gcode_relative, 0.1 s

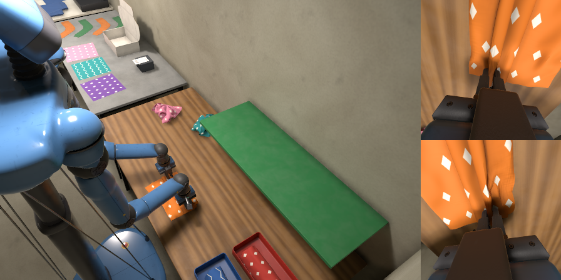R 433 -109 29, 13 0 -99, 99 1 13, 12. L 433 112 28, 12 0 -99, -99 -1 -12, 13. Base. Camera 83 -854 1348, 38 59 -72, 85 -52 2

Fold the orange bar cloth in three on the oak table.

T1 G91 G1 X-0.5 Y0.0 Z-0.1 A0.0 B0.3 C0.0 S9.7
T2 G91 G1 X-0.4 Y0.0 Z-0.1 A0.0 B0.0 C0.0 S9.9
